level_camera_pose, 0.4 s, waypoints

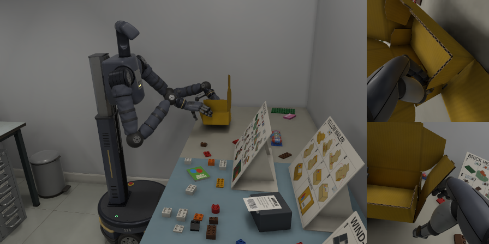R 89 605 1679, 47 86 20, 87 -41 -29, 86, tips 15 -3 125, 21 99 125, 4 97 125, -13 97 122, -27 98 106. L 224 670 1884, 62 78 -10, 14 1 99, 0, tips 16 -44 122, 18 -57 125, 4 -52 123, -12 -48 120, -28 -53 109. Base. Camera 726, -2 36 93, 100 5 0
R522651670547586520587459471086t500500500i500500500m500500500r500500500l500500500 L556668721562578490514501599000t500500500i500500500m500500500r500500500l500500500 B500500500

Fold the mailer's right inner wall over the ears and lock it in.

R523652671546587519587460473085i501498500m500499500r500499500l500500501 L556671721561579491515500599000t505465477i502523489m501507496
